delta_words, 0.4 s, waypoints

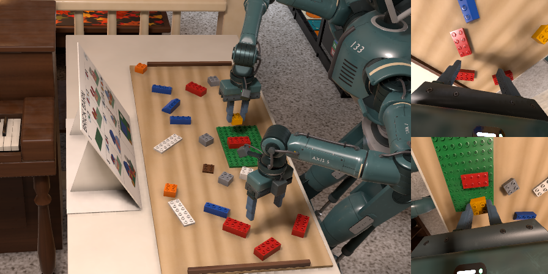R 189 1103 1620, -1 100 0, -95 -1 -31, 30. L 246 1103 1228, 1 100 1, 80 -1 60, 80. Base. Camera 1189, 5 59 81, 100 -9 0

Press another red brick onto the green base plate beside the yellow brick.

R right 37 down 21 near 69 cw 7 close 30 L right 8 down 20 near 71 ccw 5
